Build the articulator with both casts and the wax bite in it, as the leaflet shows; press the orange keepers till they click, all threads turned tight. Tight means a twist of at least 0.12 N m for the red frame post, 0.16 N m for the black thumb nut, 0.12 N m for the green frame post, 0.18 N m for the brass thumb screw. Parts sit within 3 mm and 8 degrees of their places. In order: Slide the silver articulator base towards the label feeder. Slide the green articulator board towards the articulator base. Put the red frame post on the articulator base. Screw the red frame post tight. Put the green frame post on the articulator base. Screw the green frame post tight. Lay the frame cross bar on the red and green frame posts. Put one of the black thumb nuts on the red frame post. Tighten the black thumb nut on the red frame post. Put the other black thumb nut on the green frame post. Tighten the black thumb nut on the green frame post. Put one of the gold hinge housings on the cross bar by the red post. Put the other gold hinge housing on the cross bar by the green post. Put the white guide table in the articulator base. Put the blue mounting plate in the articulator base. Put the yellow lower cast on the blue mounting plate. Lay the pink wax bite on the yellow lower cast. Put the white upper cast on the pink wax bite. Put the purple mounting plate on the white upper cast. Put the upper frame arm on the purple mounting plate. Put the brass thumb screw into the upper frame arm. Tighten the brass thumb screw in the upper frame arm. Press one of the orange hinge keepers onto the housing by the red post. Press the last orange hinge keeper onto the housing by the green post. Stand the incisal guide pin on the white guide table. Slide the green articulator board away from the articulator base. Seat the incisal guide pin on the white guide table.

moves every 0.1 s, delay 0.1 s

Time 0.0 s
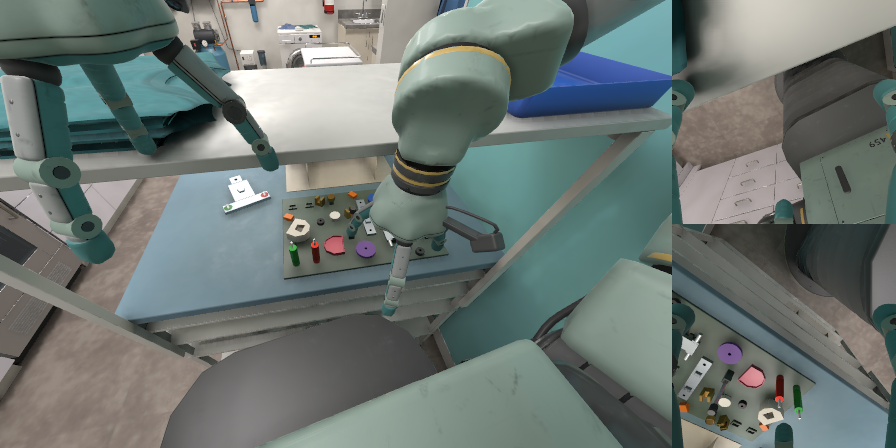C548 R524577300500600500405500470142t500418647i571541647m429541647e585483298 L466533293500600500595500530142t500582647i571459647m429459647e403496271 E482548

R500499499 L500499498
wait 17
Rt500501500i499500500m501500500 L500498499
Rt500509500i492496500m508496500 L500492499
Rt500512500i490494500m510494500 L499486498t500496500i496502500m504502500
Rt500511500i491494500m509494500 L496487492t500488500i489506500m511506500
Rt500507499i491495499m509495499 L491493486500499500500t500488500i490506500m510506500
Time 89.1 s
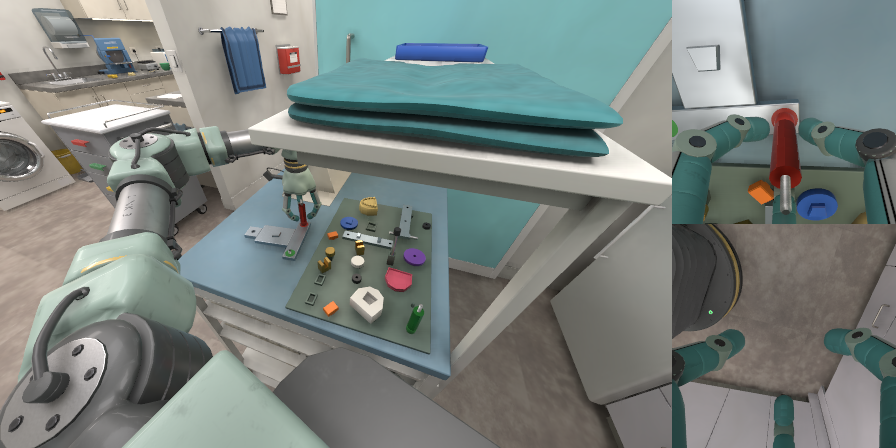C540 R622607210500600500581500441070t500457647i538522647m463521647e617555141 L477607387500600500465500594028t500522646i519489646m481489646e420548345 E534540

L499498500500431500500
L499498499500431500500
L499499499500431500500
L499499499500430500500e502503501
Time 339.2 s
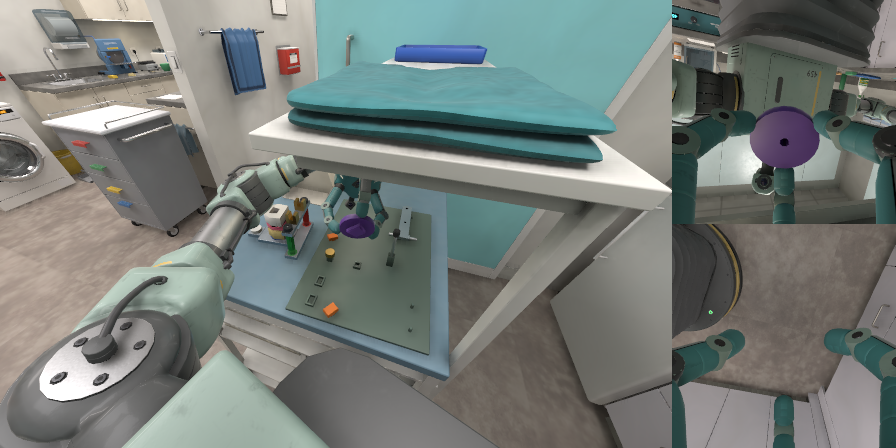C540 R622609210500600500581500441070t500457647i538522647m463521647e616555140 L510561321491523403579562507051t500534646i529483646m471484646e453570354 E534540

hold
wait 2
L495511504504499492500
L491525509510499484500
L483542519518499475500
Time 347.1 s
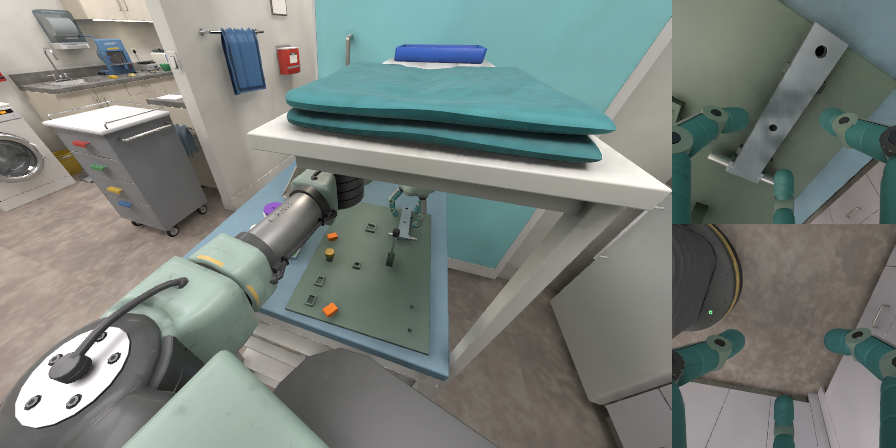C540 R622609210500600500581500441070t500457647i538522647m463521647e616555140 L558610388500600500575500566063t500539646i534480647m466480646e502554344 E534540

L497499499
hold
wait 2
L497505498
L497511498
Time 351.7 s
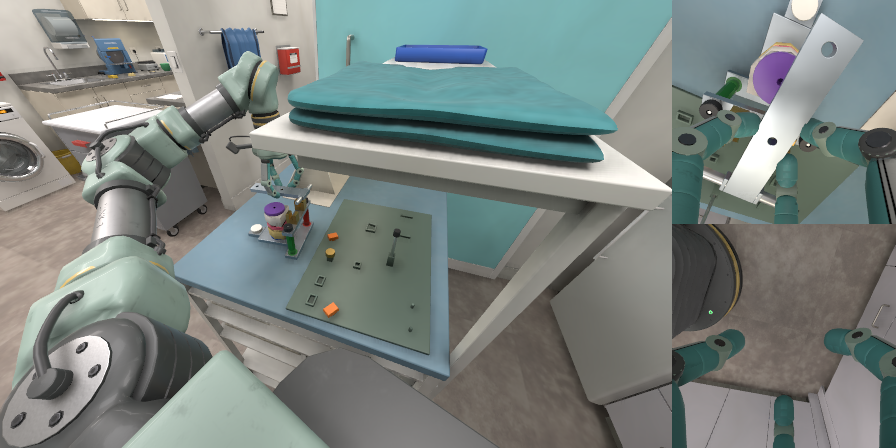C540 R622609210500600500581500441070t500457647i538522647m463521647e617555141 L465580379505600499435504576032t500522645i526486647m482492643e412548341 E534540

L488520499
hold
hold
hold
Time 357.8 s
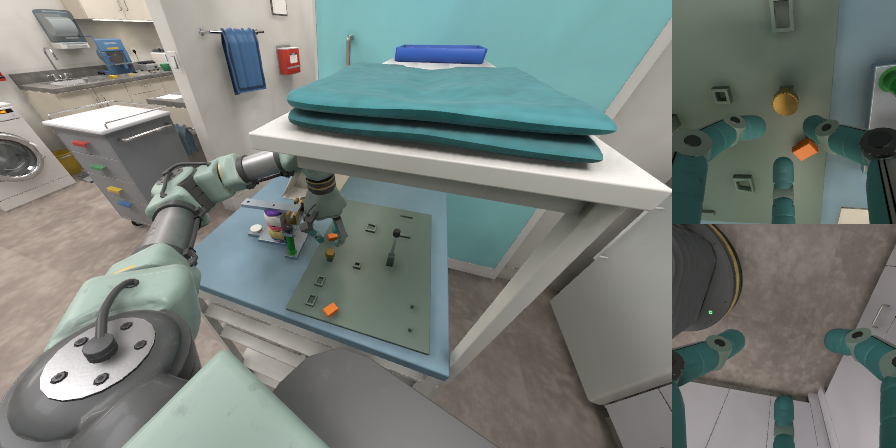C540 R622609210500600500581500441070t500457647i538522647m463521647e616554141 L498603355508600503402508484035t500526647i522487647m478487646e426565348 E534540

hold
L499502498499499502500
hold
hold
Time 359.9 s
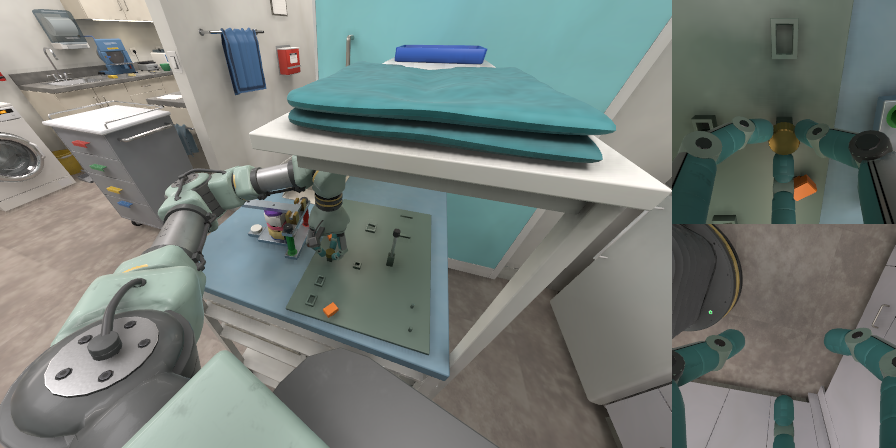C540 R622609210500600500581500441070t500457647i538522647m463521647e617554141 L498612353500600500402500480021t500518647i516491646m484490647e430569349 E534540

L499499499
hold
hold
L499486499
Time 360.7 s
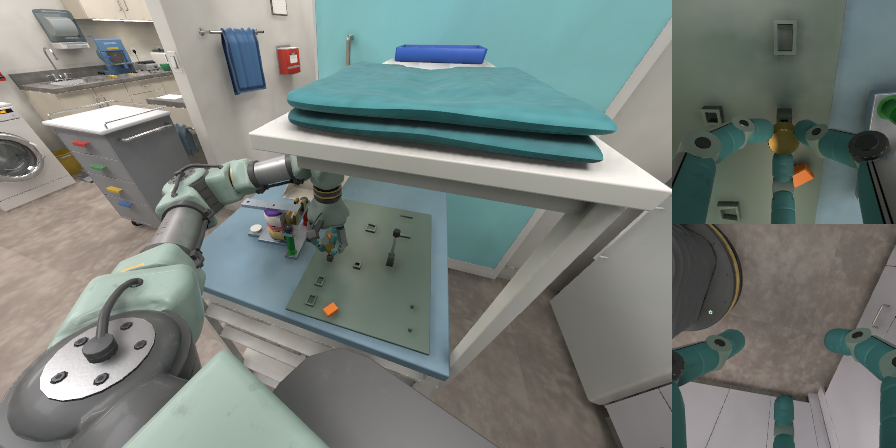C540 R622609210500600500581500441070t500457647i538522647m463521647e616554141 L498606353502600499402502478021t500518647i516491646m484490647e429566349 E534540

L475443535492477483500
L467436537497472492500
L459436533503471502500
L448446527507470511500
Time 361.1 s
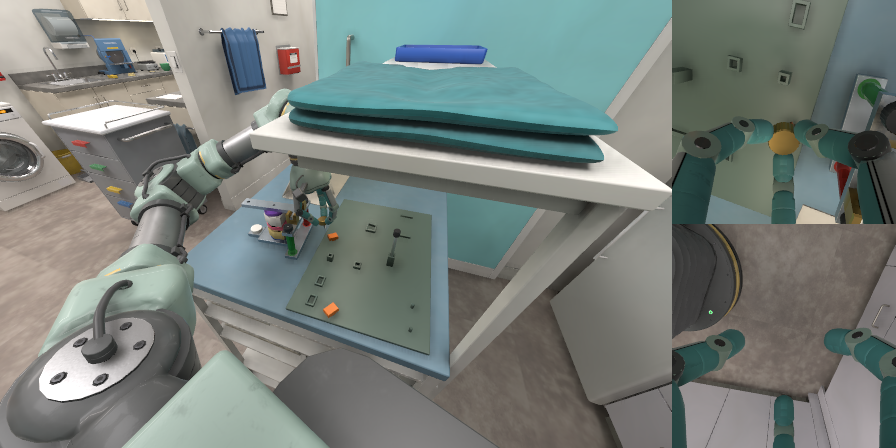C540 R622608210500600500581500441070t500457647i538522647m463521647e617554140 L492588363522597492412516456021t500518647i516491646m484490647e420562346 E534540

L438460522508470516500t500489496i489505495m513510493
L433483521504471516500t500488495i488506494m514511492e473469482
L435504520499473513500i487506493m515511491e474479482
L451521516496480509500
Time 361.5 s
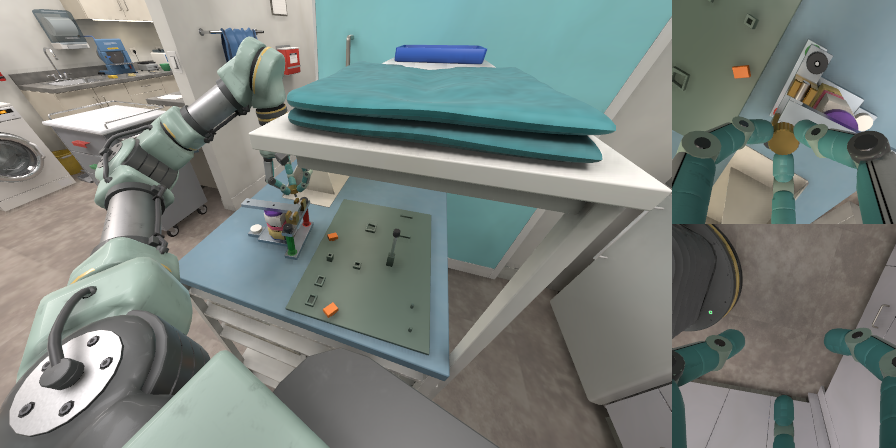C540 R622609211500600500581500441070t500457647i538522647m463521647e616554141 L473574373508600505430509429020t500518647i516491646m484490647e413549342 E534540

L471527510495487504500m515512492
L488520504497494502500i487506494
L496510501t500491496i491504496m510509494
Lm511509494
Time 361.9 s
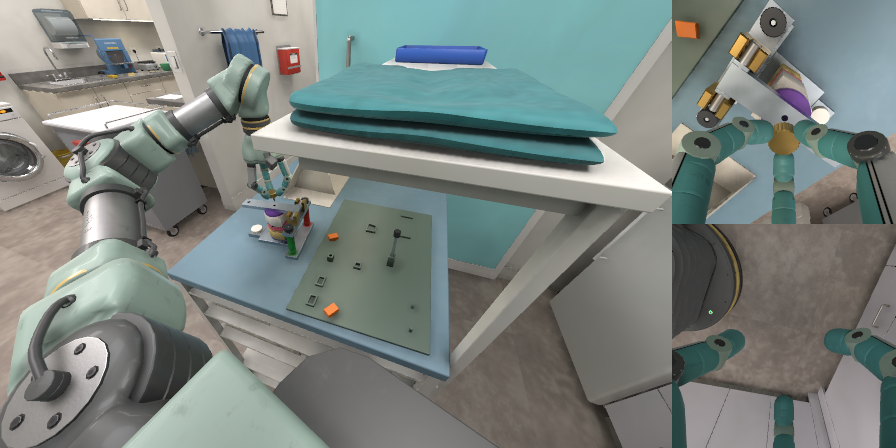C540 R623609210500600500581500441070t500457647i538522647m463521647e617554141 L460582377500600500444500417020t500518647i516491646m484491647e408549338 E534540

hold
hold
hold
L500500499
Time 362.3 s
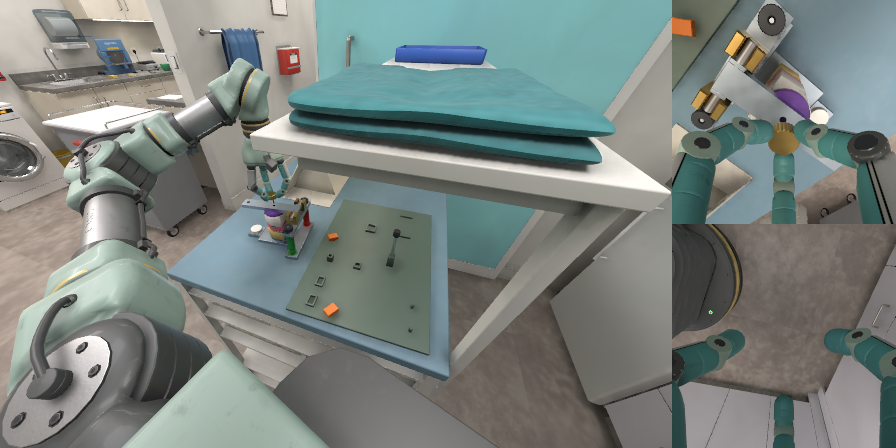C540 R622609210500600500581500441070t500457647i538522647m463521647e617554141 L460582377500600500445500417021t500518647i516491646m484490647e407549338 E534540

L500501499
L500503499
L499504499
L499505499
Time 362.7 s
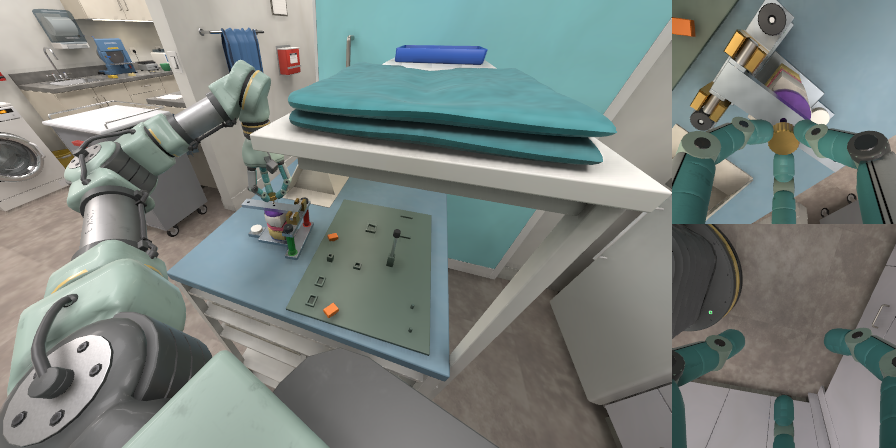C540 R622609210500600500581500441070t500457647i538522647m463521647e617554141 L460583377500600500445500417021t500518647i516491646m484490647e407549338 E534540

L499506499
L500506499
L500506499
L500506499
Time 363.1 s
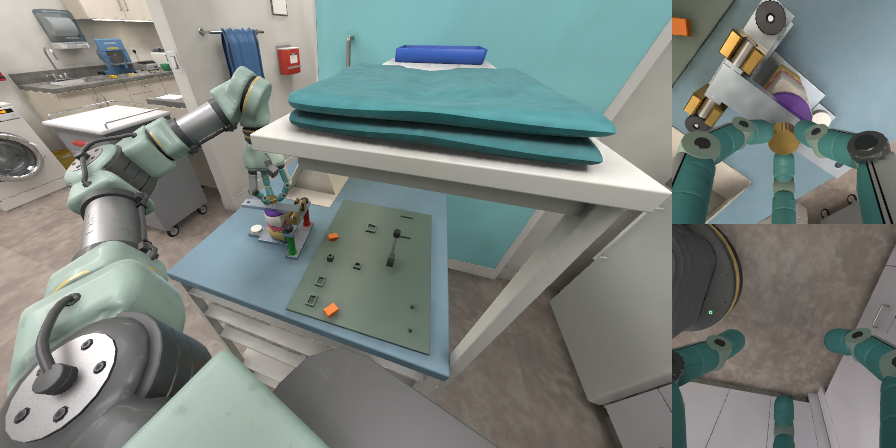C540 R622609210500600500581500441070t500457647i538522647m463521647e617554141 L460586377500600500445500417021t500518647i516491646m484490647e407551338 E534540

L499506499
L499505499
hold
hold
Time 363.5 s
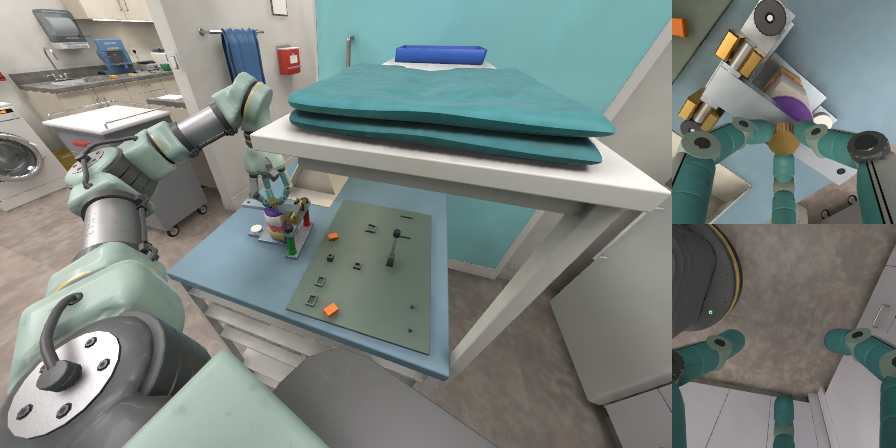C540 R622609211500600500581500441070t500457647i538522647m463521647e617554141 L460588377500600500445500417021t500518647i516491646m484490647e406552338 E534540

L499499500t500489495i489506495m514511492
Lt500488495i488506494
hold
hold
hold
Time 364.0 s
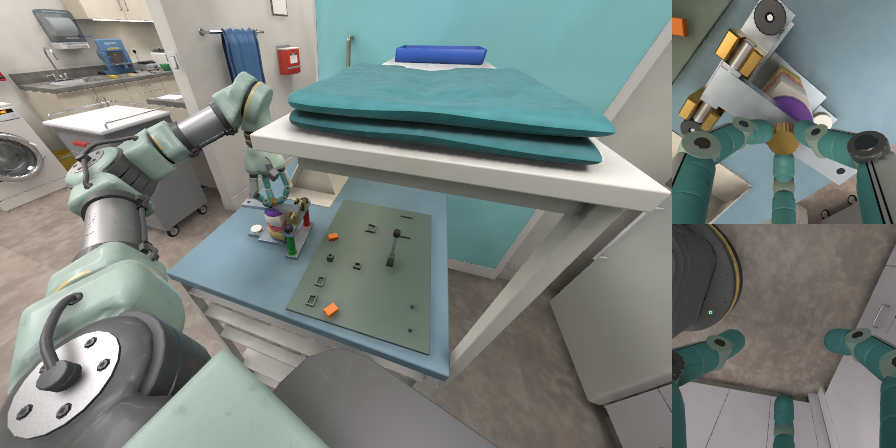C540 R622609211500600500581500441070t500457647i538522647m463521647e617554141 L460587377500600500445500417020t500517647i516491646m484491647e406552338 E534540

hold
Lt500490496i491505496m512510494
L499500499t500491496i492504496m511509494
L499501499500501500500i491505496
L499502499500514500500t500489495i489506495m513510493
L499501499500532500500t500488495i488506494m514511492
L499501499500547500500t500488494m515512491
L500501499499554500500i488507494
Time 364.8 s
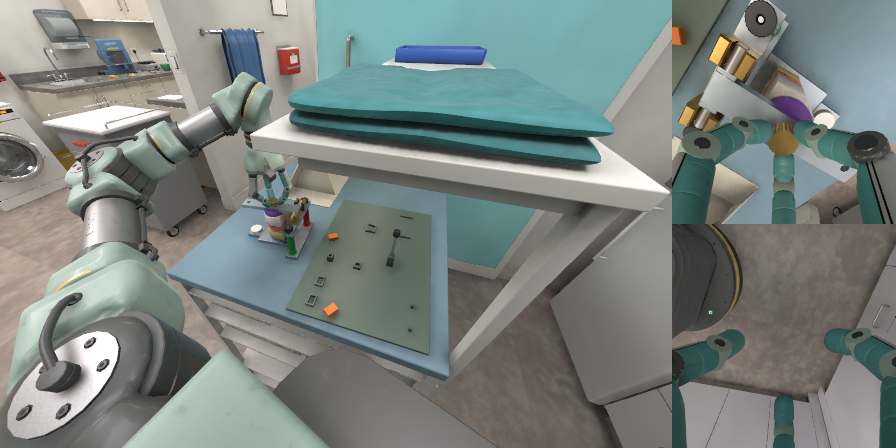C540 R622609211500600500581500441070t500457647i538522647m463521647e617554141 L460588377500600501434500424020t500517647i516491646m484490647e406551338 E534540

L500501499499556500500m515511492
L499501499499557500500
L499501499500557500500
L499501499500557500500
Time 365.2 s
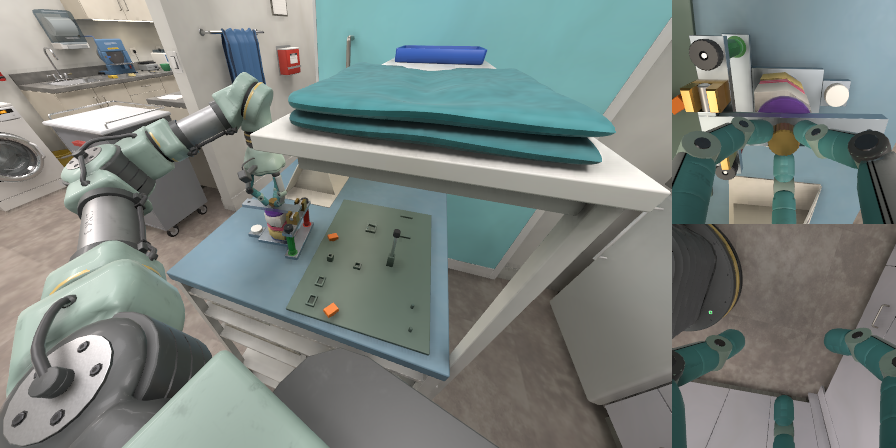C540 R623609211500600500581500441070t500457647i538522647m463521647e617554141 L460588377500600500403500477020t500517646i516491646m484491647e406550337 E534540

L499501499500557500500
L499501499500557500500
L499501499500557500500
L499501499500557500500
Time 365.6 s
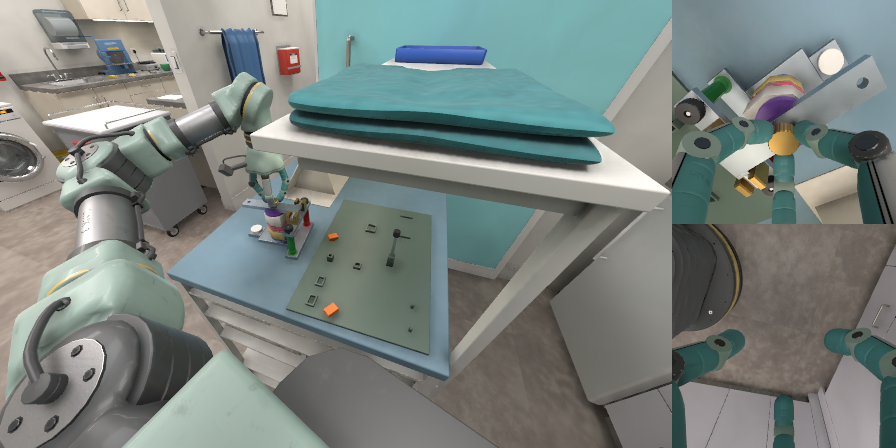C540 R622609211500600500581500441070t500457647i538522647m463521647e617554141 L460588377500600500409500541020t500517646i516491646m484491647e406549337 E534540

L500500499500557500500
L499501499500557500500
L499501499500557500500
L499501498500557501500
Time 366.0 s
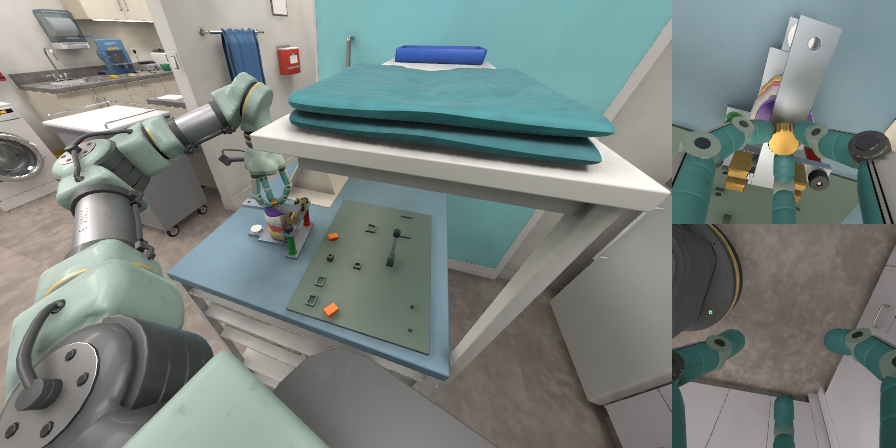C540 R623609211500600500581500441070t500457647i538522647m463521647e617554141 L460588377500600500452500588020t500517646i516491646m484491647e405548337 E534540

L499501498500557501500
L500501499500557501500
L499501499499557500500
L499501499499557500500
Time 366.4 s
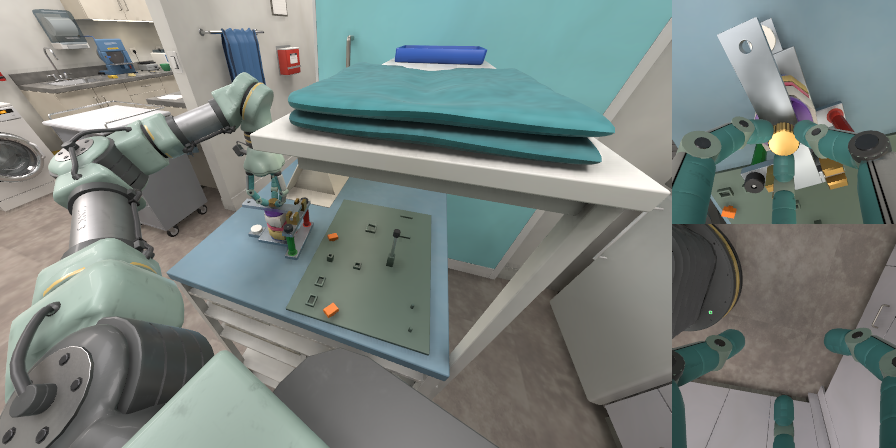C540 R622609211500600500581500441070t500457647i538522647m463521647e617554141 L460588377500600500515500599020t500518646i516491646m484491647e405546336 E534540

L499501499500557500500
L499501499500557500500
L499501499500557500500
L499501499500557500500
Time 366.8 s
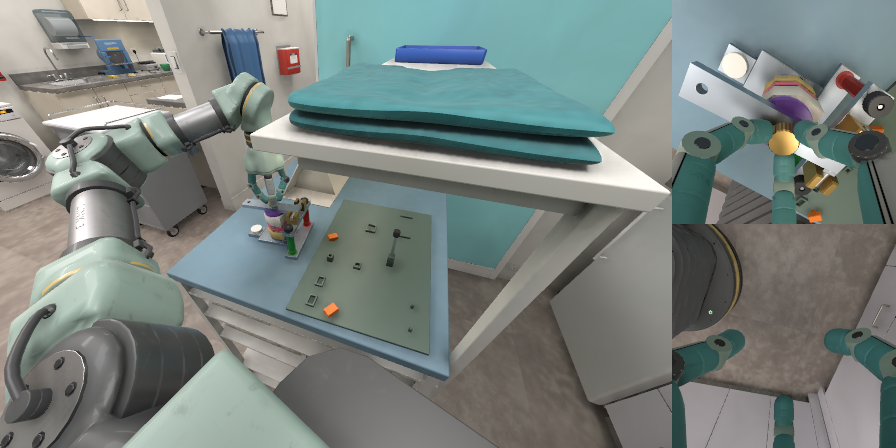C540 R622609211500600500581500441070t500457647i538522647m463521647e617554141 L460588377500600500572500570020t500518646i516491646m484491647e405545336 E534540

L499501499500557500500
L499501499500557500500
L499501499500557500500
L499502499500557500500
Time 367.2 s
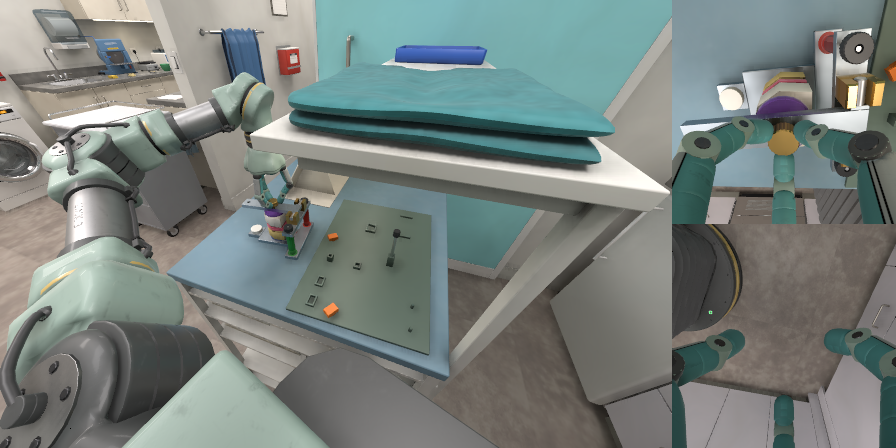C540 R622609211500600500581500441070t500457647i538522647m463521647e617554141 L460588377500600500599500512020t500518646i516491646m484491647e405544336 E534540

L499501499500557500500
L499501499500557500500
L499501499500557500500
L499501499500557500500
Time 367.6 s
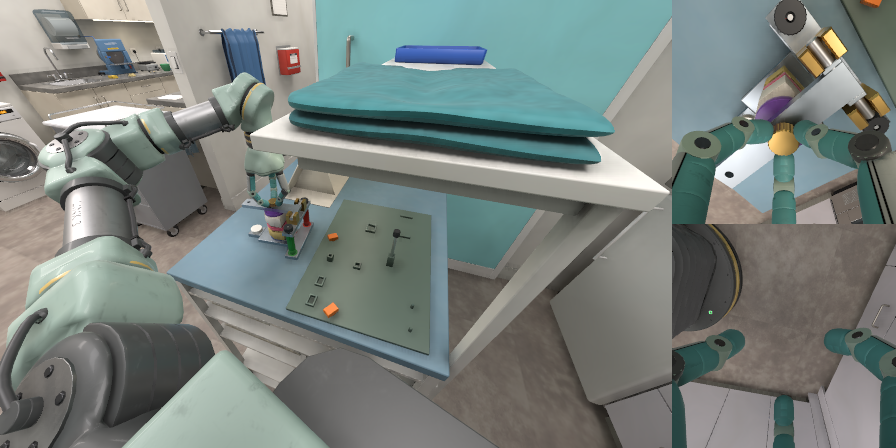C540 R622609211500600500581500441070t500457647i538522647m463521647e617554141 L460588377500600500586500449020t500517646i516491646m484491647e405543336 E534540

L499501499500557500500
L499501499500557500500
L499501499500557500500
L499502499500556500500
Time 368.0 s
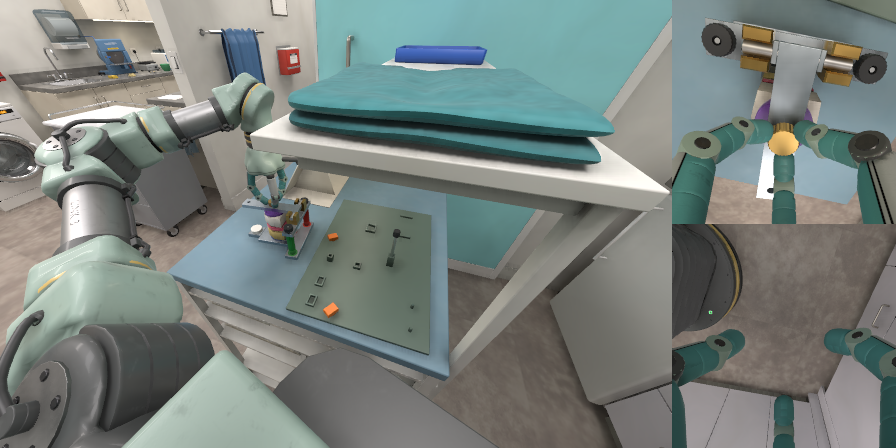C540 R622609211500600500581500441070t500457647i538522647m463521647e617554141 L460588377500600500538500408020t500517646i516491646m484491647e405542335 E534540

L499502499500543500500
hold
hold
hold
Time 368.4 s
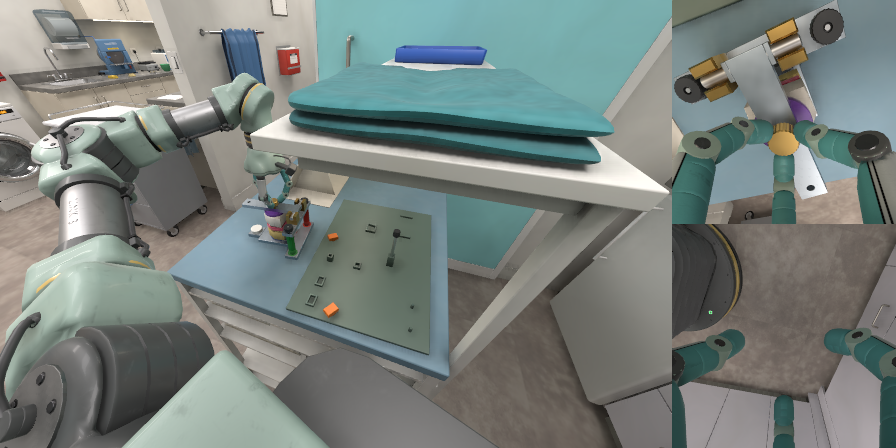C540 R622609211500600500581500441070t500457647i538522647m463521647e617554141 L460588377500600500487500401020t500517646i516491646m484491647e405541335 E534540

hold
L499499499t499490496i490506495m513509493
Lt500496498i496503498m506504497
L499500499t500501500i501500500m499500500
Lt500502500i501499500m498499500
Lt500503500i502498500m497499500
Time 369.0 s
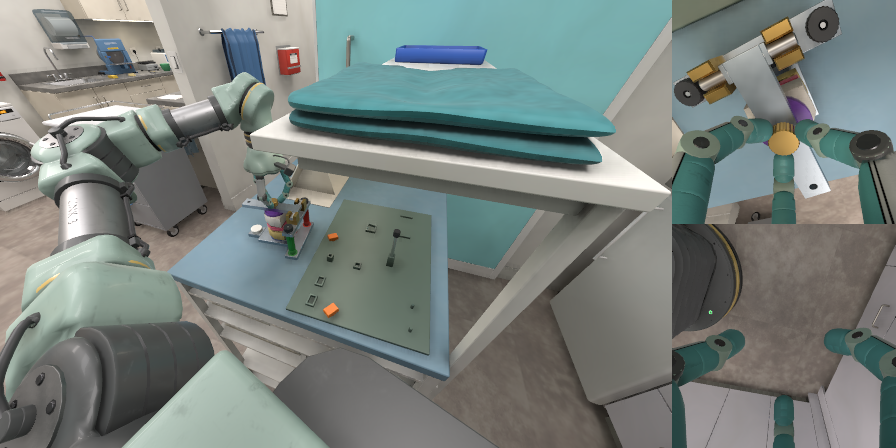C540 R622609211500600500581500441070t500457647i538522647m463521647e617554141 L460588377500600500485500401023t500519647i517490646m483490647e405541335 E534540

Lt500503500i503498500m497498500
hold
Lm498499500
L500495500500499500500t500501500
L500489500500496500500m500500499
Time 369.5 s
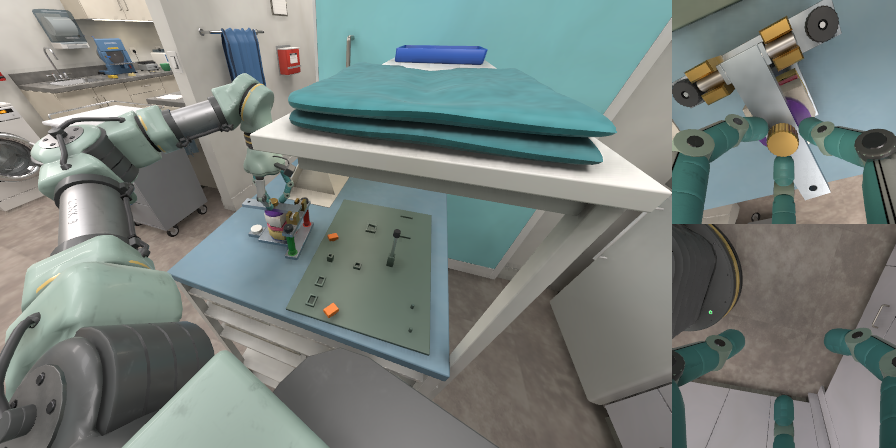C540 R622609211500600500581500441070t500457647i538522647m463521647e617554141 L460588377500600500485500401030t500522647i520488646m479488647e405541335 E534540

L500487500500482500500t500501500
L500490499500462500500
L499495499500444500500
L499498499500435500500
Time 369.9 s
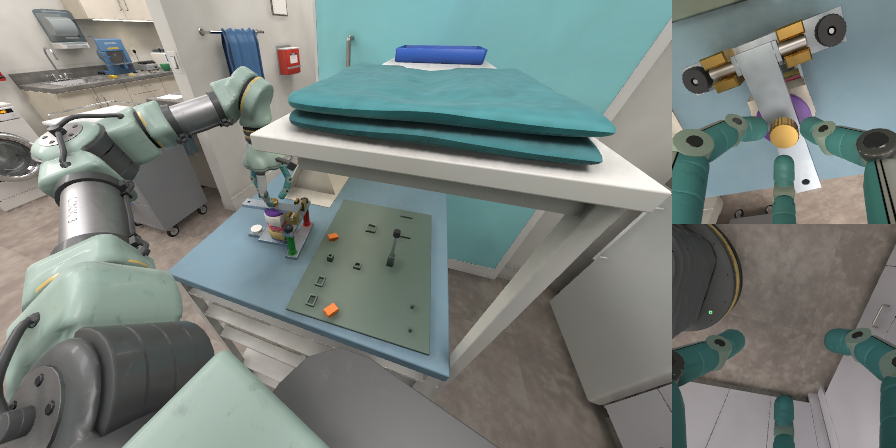C540 R622609211500600500581500441070t500457647i538522647m463521647e617554141 L460585377500600500503500400031t500523647i520488646m480488646e405540335 E534540

L499499499500432500500
L499499499500431500500
L499499499500431500500
L500499499500431500500
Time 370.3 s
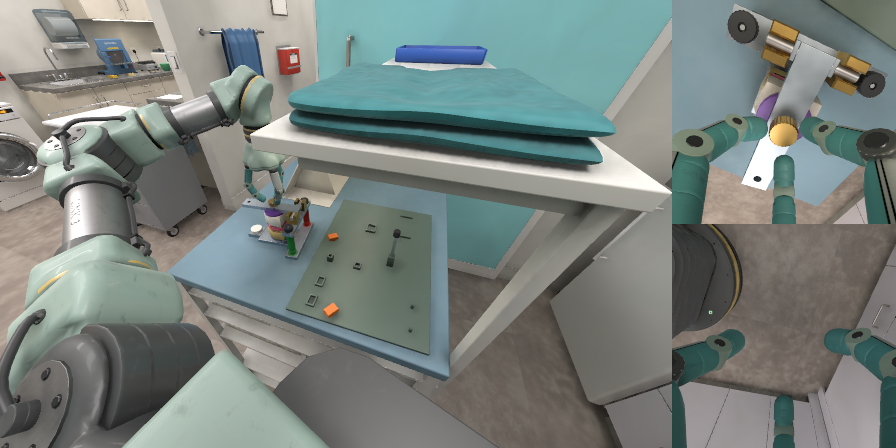C540 R622609210500600500581500441070t500457647i538522647m463521647e617554141 L460585377500600500571500430031t500523647i520488646m480488646e406542336 E534540

L500498499501431500500
L500499499501430500500
L499499499500430500500
L499499499500430500500
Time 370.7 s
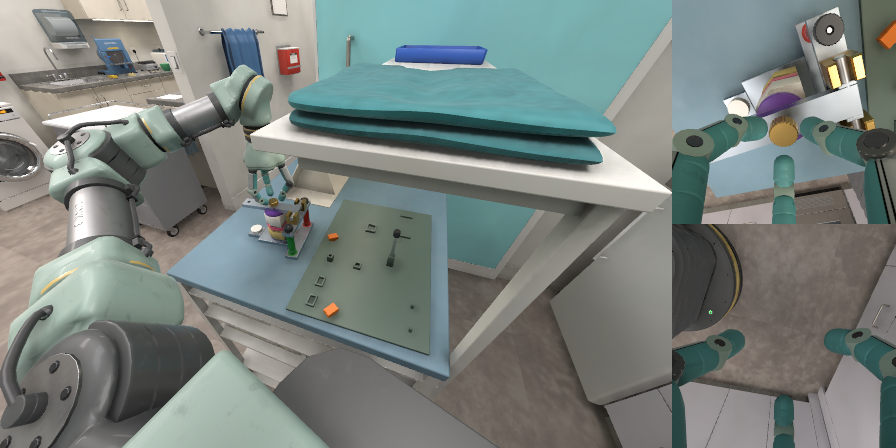C540 R622609210500600500581500441070t500457647i538522647m463521647e617554141 L460585377500600500600500502031t500523647i520488646m480488646e406544336 E534540

L499498499500431500500
L500499499500431500500
L500499499500431500500
L500499499500431500500
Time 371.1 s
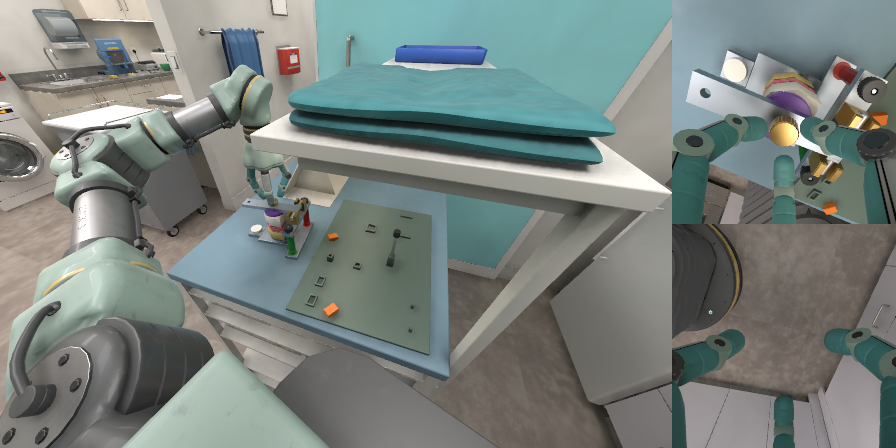C540 R622609210500600500581500441070t500457647i538522647m463521647e617554141 L460585377500600500568500573031t500523647i520488646m480488646e406546337 E534540

L499499499500431500500
L499499499500431500500
L499499499500431500500
L500498499500431500500
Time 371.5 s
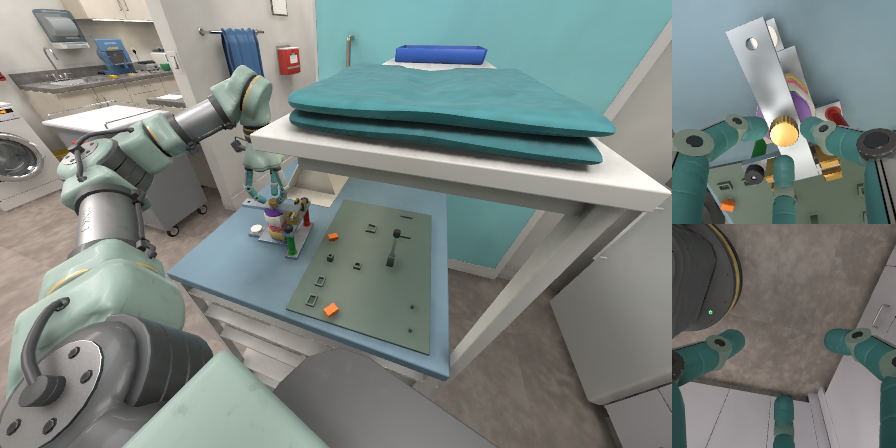C540 R622609211500600500581500441070t500457647i538522647m463521647e617554141 L460585377500600500495500600031t500523647i520488646m480488646e406548337 E534540

L500498499500431500500e501503501
L500499499500431500500
L499499499500431500500
L499499499500430500500e501503501
